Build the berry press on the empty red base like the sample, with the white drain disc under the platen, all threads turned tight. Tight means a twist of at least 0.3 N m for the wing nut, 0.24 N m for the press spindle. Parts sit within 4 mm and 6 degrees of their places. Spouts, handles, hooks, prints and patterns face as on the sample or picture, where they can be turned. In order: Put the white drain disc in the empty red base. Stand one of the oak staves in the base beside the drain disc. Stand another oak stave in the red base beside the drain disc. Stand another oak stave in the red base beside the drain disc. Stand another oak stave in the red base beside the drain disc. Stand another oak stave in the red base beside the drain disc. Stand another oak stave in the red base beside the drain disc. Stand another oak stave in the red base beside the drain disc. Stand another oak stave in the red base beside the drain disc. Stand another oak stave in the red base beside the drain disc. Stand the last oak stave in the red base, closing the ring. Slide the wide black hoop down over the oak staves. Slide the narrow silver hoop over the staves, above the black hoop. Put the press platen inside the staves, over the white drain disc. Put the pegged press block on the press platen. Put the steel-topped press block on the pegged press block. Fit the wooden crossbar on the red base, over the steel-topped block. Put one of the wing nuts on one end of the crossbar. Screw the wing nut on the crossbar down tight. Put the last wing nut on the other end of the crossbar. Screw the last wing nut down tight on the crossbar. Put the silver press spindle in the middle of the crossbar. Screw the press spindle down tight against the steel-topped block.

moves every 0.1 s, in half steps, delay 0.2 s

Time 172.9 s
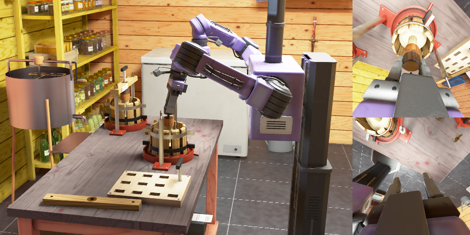C516 R525604759500600500451500587062e582581811 L492629711475597496516500401044e512562630

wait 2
L500500500
L496502499
L491504498501500498500
L490506497
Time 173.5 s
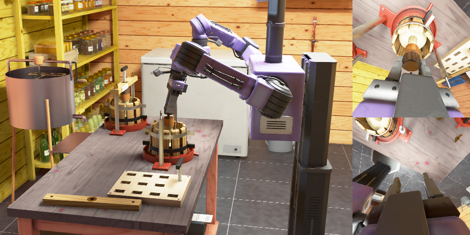C516 R525604760500600500451500587062e582581811 L492629711475597496516500401044e512562630

L491508498
L496512499
L500514500
L502516501
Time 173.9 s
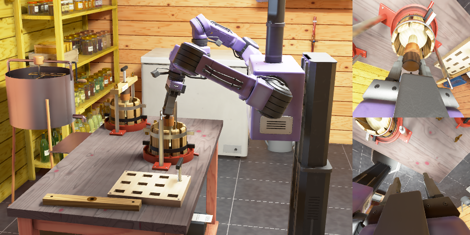C516 R525604760500600500451500587062e582581811 L491630710475597496516500401044e511563630

L501514498
L500512500
hold
L500502500
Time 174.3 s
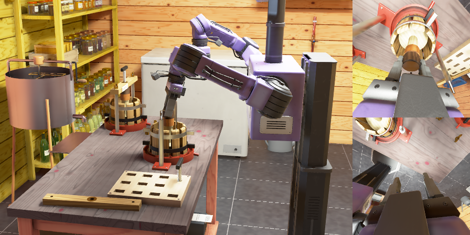C516 R525604760500600500451500587062e582581811 L491632711475597496516500401044e511564630

hold
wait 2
L500498500500500500518
hold
L500500500
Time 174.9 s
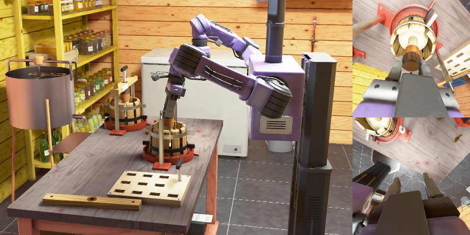C516 R525604760500600500451500587062e582581811 L491633711475597496516500401044e511564630

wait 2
L501488498
L501466498
L490440487501500498500e506478479
L473420466500502497500e505476461
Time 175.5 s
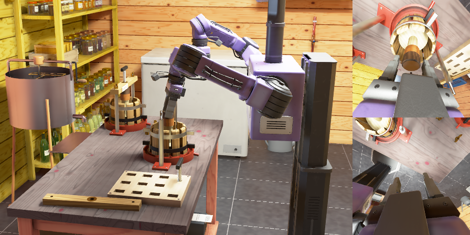C516 R525604760500600500451500587062e582581811 L491631711475597496516500401062e511563630

L447436432501504496500e496492431
L423472401501508493500e486514408
L406518380502510491500e480540393
L400546372500510490500e481556395
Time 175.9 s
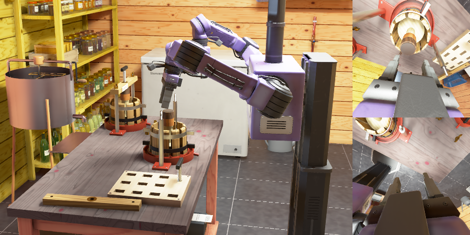C516 R525604760500600500451500587062e582581811 L486621705477597497514500401062e512560625

L399560369500510490500e488564396
L405562369499510492500e495562407
L409564367499510492500e501562412
L414564363499510492500e506560418
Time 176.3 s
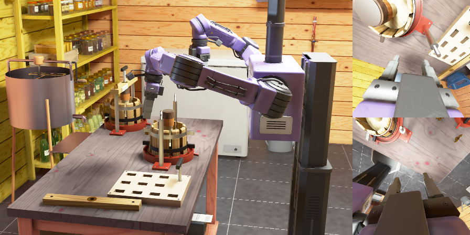C516 R525604759500600500451500587062e582581811 L470628684482598499508501400062e509568608

L420564360500510490500e511556425
L425564356500510490500e516554428
L430564353499510492500e518552435
L437562351499510492500e523546439
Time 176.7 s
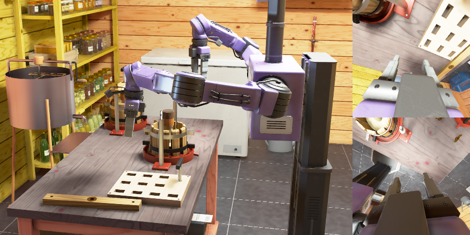C516 R525604759500600500451500587062e582581811 L456638662488599500502500400062e509578594

L444564348499510492500e521544448
L449562345499510492500e522540453
L453562343499510492500e522538459
L456562343499512492500e516538470
